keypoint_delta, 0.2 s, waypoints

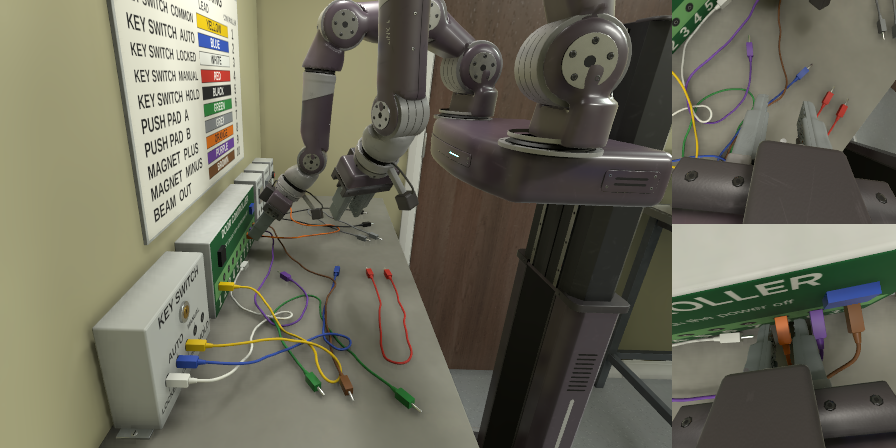R -177 357 855, -59 81 0, 1 1 100, 21. L 27 228 667, -28 82 51, 87 -1 50, 31. Base. Camera 419, 1 36 93, 100 -4 0

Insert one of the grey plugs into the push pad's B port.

R515482501500500500500500500 L500500500500500500500500500 B500500500
